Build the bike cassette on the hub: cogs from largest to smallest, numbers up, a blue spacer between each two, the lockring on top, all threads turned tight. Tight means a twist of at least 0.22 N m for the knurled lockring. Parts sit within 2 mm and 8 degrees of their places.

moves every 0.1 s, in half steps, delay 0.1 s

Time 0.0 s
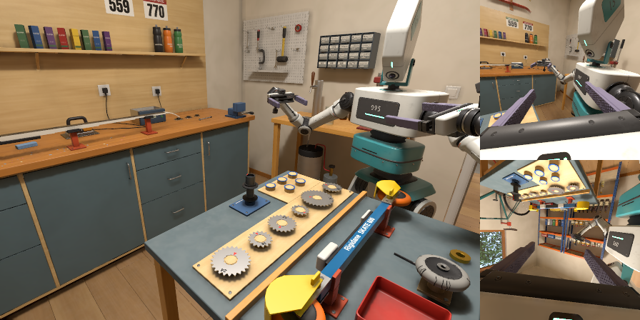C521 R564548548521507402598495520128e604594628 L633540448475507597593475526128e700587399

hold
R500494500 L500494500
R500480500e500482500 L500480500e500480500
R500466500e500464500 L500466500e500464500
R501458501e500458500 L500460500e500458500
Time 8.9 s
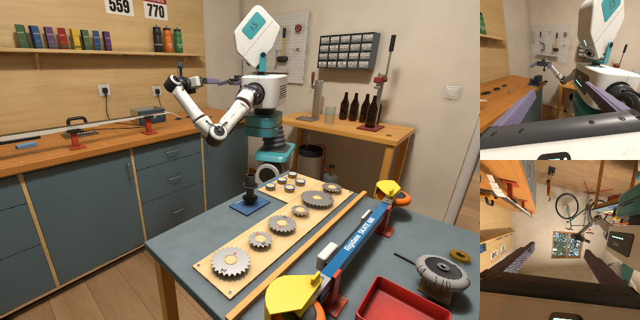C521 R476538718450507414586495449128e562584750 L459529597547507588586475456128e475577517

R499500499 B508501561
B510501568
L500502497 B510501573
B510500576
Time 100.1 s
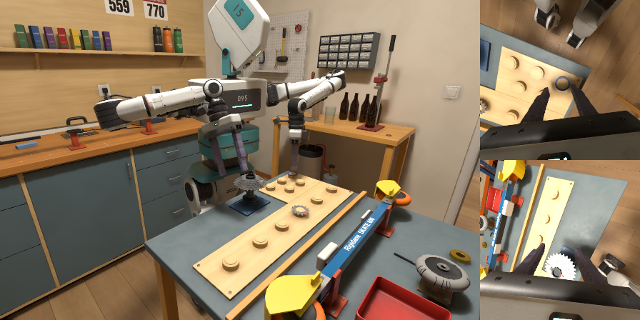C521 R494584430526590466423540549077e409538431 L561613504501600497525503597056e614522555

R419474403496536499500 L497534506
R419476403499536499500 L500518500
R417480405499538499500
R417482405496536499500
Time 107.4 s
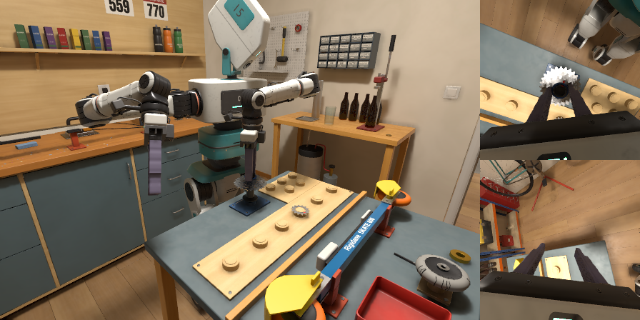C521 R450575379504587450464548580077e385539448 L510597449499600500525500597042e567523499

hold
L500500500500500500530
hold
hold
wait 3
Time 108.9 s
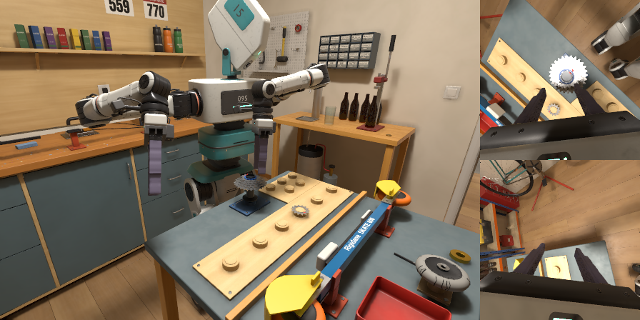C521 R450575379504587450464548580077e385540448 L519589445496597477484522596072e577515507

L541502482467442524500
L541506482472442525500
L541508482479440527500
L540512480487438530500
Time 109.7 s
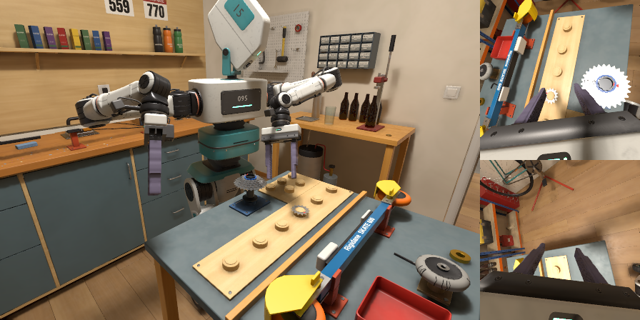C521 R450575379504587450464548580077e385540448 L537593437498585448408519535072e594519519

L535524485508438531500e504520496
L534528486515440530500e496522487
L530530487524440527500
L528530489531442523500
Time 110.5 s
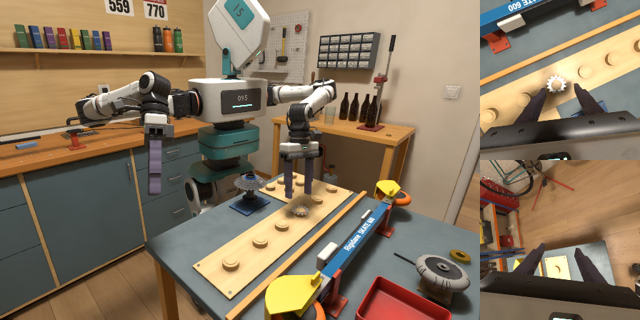C521 R450575379504587450464548580077e385539448 L550607432501598483416492447072e587530510

L513548496527454504500
L507542499516468502500
L504534499506480500500
L504528499
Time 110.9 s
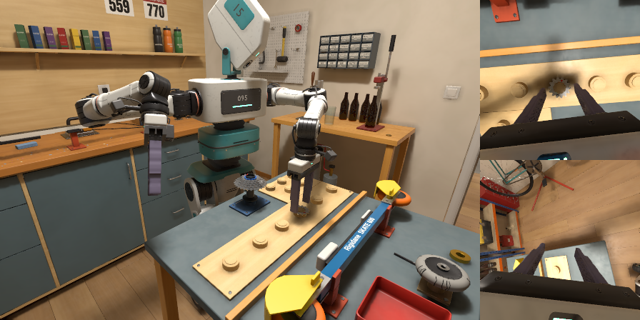C521 R450575379504587450464548580077e385539448 L552617431500600500436500423072e576537502

L501516499
L501506499
hold
hold
hold
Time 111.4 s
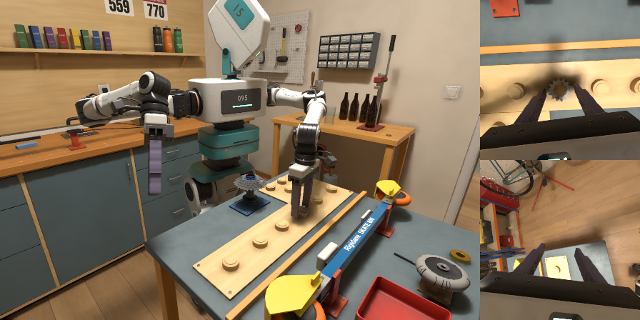C521 R450575379504587450464548580077e385539448 L552620431500600500437500422072e575540501

L500500500500500500460
L500500500500500500460
L500500500500500500460
hold
L499500499500500500460
L499500499500500500490
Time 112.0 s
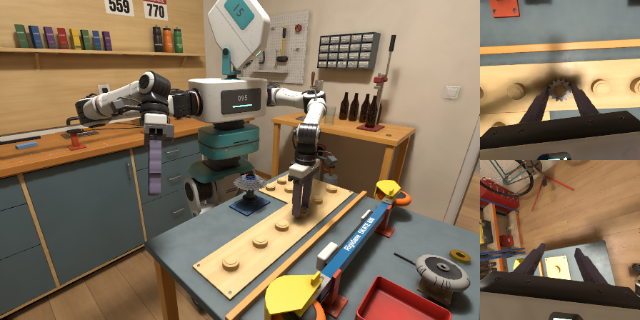C521 R450575379504587450464548580077e385539448 L552620431500600500437500422059e576540501

L499494501500502500490
L500480500499504501490
L499466501493518499500
L493454504483538497500
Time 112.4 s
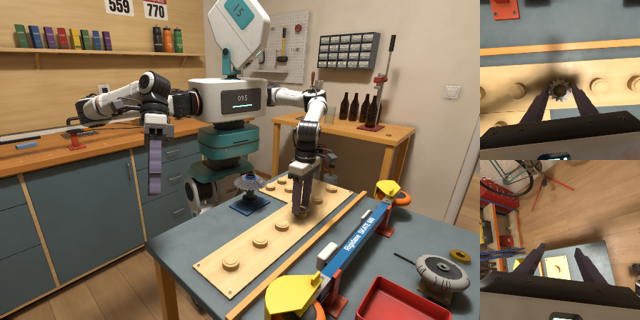C521 R450575379504587450464548580077e385539448 L552617431500600499435499424059e576539501

L486450506475550494500
L483454508469554491500
L479460510466556488500
L476466510466558486500
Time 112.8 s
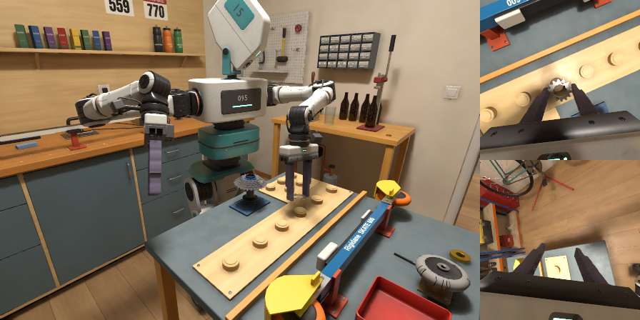C521 R450575379504587450464548580077e385539448 L549607432502597478411492455059e586531509

L474470511468558481500
L473472513470556479500
L470474513476558476500e514472523
L470474513483560472500
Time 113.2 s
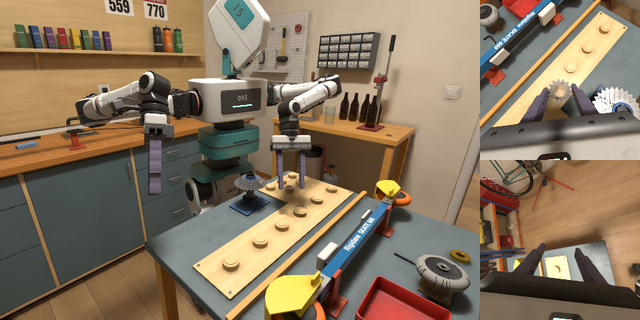C521 R450575379504587450464548580077e385539448 L543600435501589454400500498059e594525517

L469476514489560469500
L469478514495560469500
L467478515499560470500
L467480515500560469500
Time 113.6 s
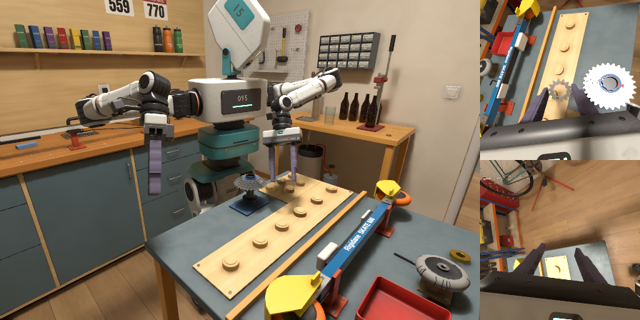C521 R450575379504587450464548580077e385539448 L536595438498585448413524542059e594519519

L465482515500560469500e484470498
L463482517499562470500
L462484518497562472500
L460486520497564472500
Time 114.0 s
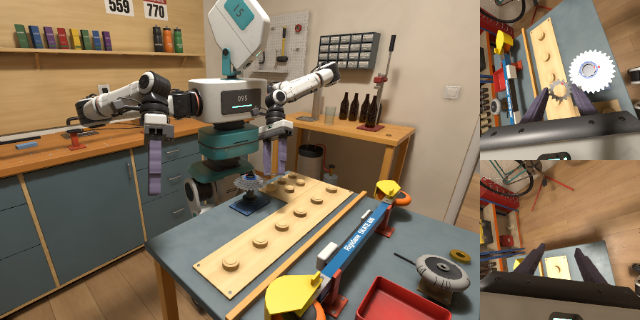C521 R450575379504587450464548580077e385540448 L529590441494586449448541575059e591514519

L457488520497564472500
L453490521495562472500
L452492522495558472500e477478491
L452496522494552475500
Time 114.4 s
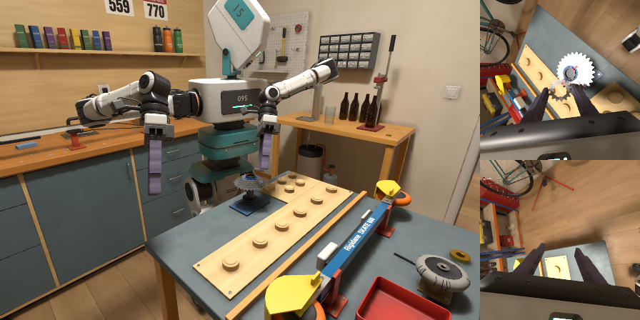C521 R450575379504587450464548580077e385540448 L519588446489586450498550586059e589511518

L457500520496540479500
L469504514497526486500
L483502508499516493500
hold
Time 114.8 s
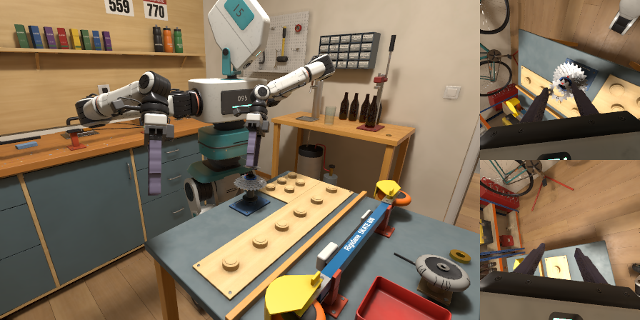C521 R450575379504587450464548580077e385539448 L511588450488586451528551582059e583507515

hold
L500500500
L500500500499500499500
hold
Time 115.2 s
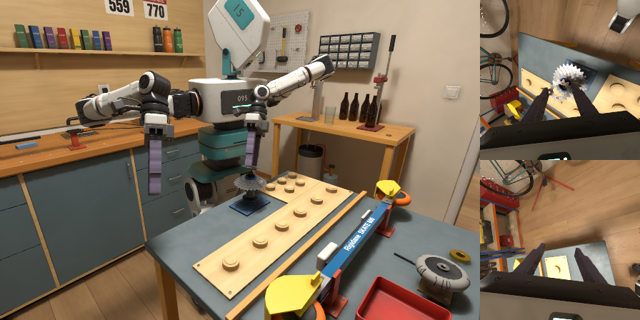C521 R450575379504587450464548580077e385539448 L510588450487586451529551581059e583507515

hold
L500508500511498497500
L500516497524498493500
L500524497534500492500
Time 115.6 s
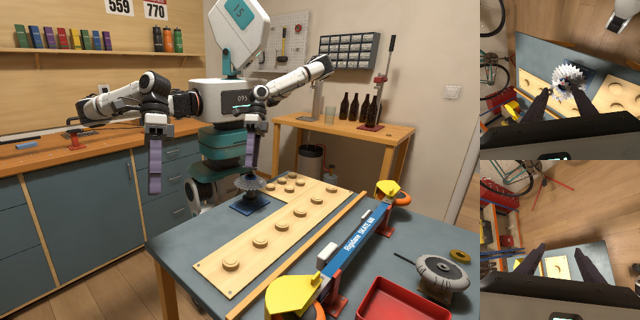C521 R450575379504587450464548580077e385539448 L511589450489589455530546584059e582507514

L500526500537500492500
L499522501533500493500
L499516501524500493500
L499512501513500496500
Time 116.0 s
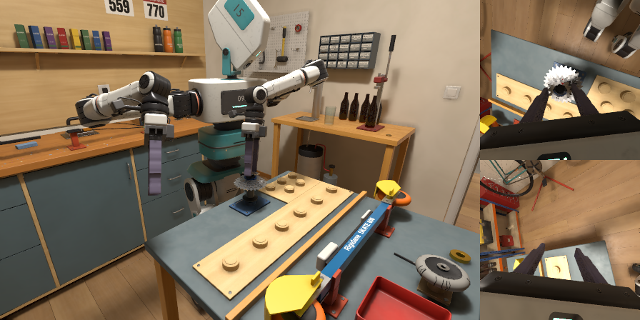C521 R450575379504587450464548580077e385539448 L510594450495598479532521592059e575512507

L500508500
L500504497500500500500
L500502497503500500500
L499502496509500497500
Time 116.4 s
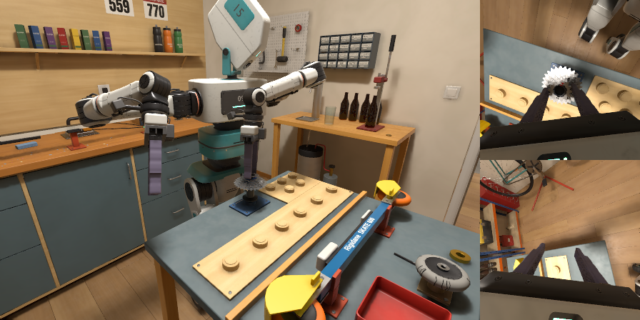C521 R450575379504587450464548580077e385539448 L510596450496599483532517593059e572514505

L499502496511500497500
L499500496511500497500
L499500496511500497500
L499500496509500497500
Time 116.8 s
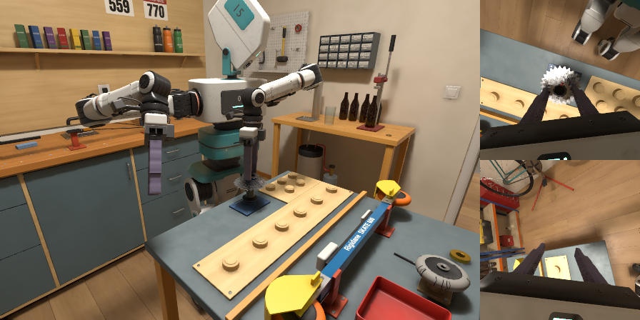C521 R450575379504587450464548580077e385539448 L510596450498600493532507594059e568516503

L500502497509500497500
L500504500507500499500
hold
L500506500500500500500
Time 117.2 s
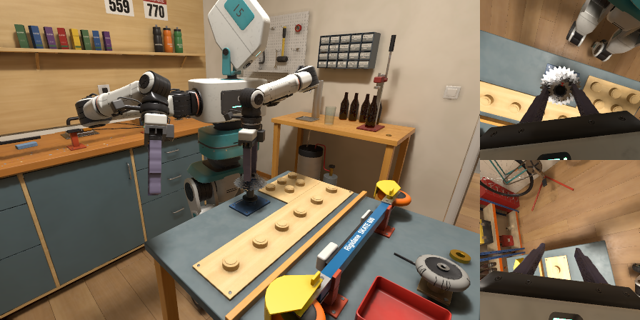C521 R450575379504587450464548580077e385539448 L510596449500600499532501595059e565517500

hold
L500502500
hold
hold
L500500500500500500514
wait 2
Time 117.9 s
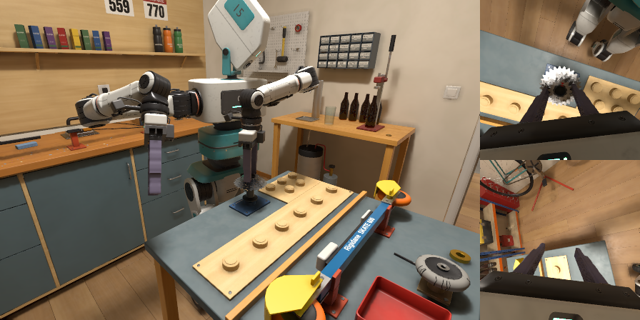C521 R450575379504587450464548580077e385539448 L510597449500600499532501595059e565518500

hold
hold
hold
L500494500
L500482500
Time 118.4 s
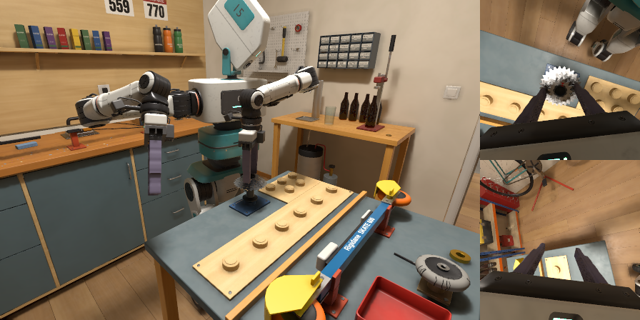C521 R450575379504587450464548580077e385539448 L510597449500600499532501595073e565518500

L506464500491496503500
L514444500475490506500
L524436502458484511500
L531438503446482514500e584436583
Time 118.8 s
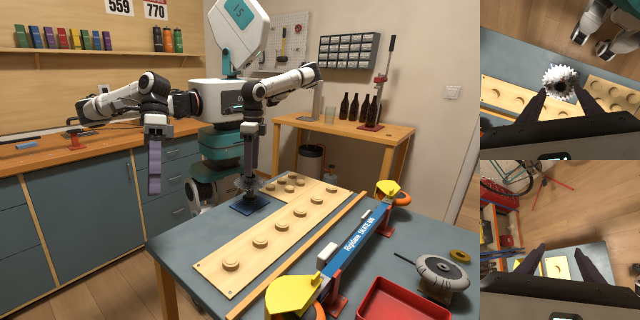C521 R450575378504587450464548580077e385539448 L512589449498600490529510595073e569512504

L541440507449478514500
L555438513462474512500
L569442513477470508500
L582450515493470504500
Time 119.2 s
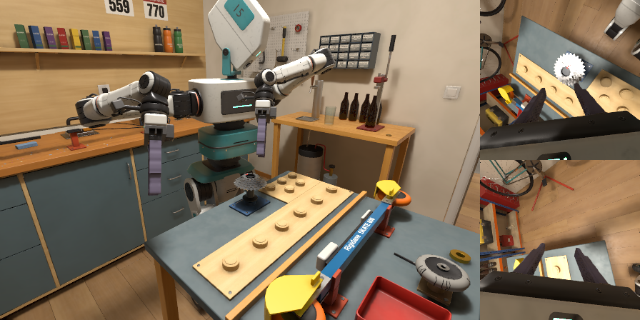C521 R450575379504587450464548580077e385540448 L521575451494589455511546588073e586500523

L575464513501478504500
L555482510503486503500
L531494506
L513498501
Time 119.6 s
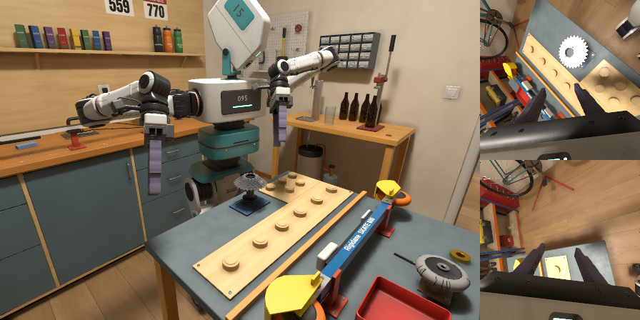C521 R450575379504587450464548580077e385540448 L536567453498587451494549587073e594499534

hold
L500502500500498500500
hold
L500500500500500500500
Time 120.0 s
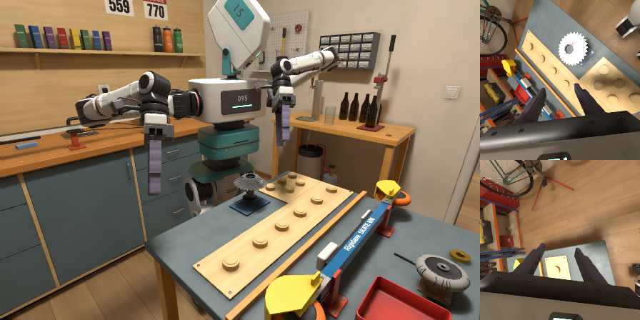C521 R450575379504587450464548580077e385540448 L538567454499587451493549587073e595499535

B500500497
B500500490
B500500479
R497500500 L497500500 B500500467
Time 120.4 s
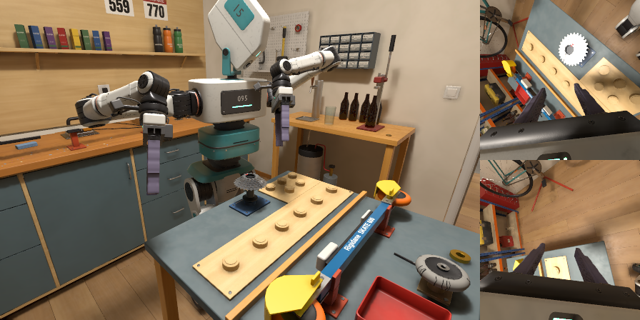C521 R448575379503587450465548581077e384540449 L537567453499587451494549587073e595499533

B500500456
R497500500 B500500446
L499500499 B500500439
B500500433
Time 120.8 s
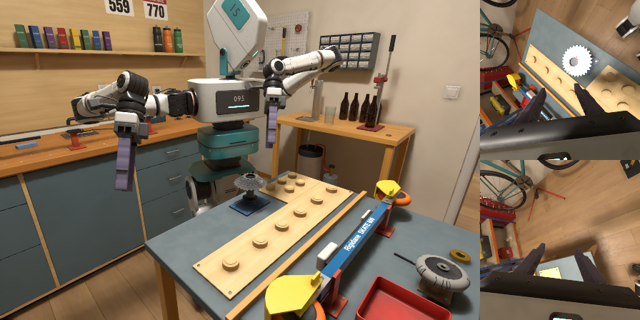C521 R427575385497587450476548584077e372540463 L524567447492587452505548587073e592499519

R499500501 B500500428
B500500424
B500500422
B500500423
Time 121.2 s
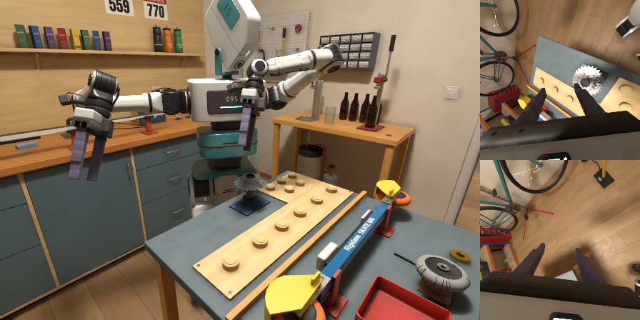C521 R393575401486587452495548588077e357540489 L501567440482587455524548584073e583499496

B500500425
R500500500 B500500429
B500500435
B500500442
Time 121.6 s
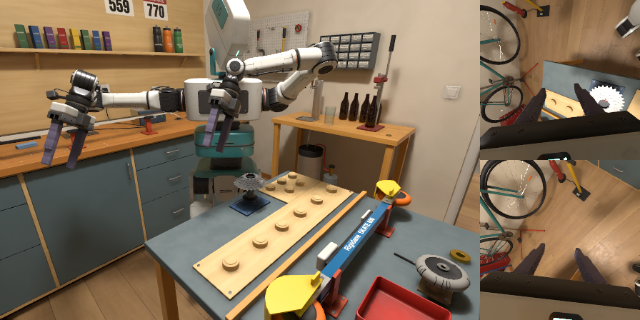C521 R362575426476587456515548586077e347540519 L476567439473587460542548577073e569499475

B500500450
R501500499 B500500460
B500500470
R501500499 B500500481
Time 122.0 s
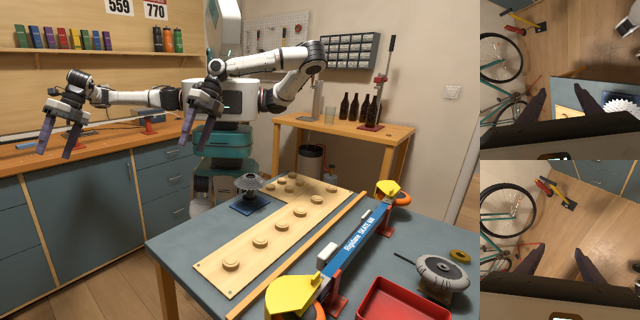C521 R345575446469587460528548583077e344540541 L460567441467587465554548569073e557499462

R501500499
R503500497 L503500500
hold
hold
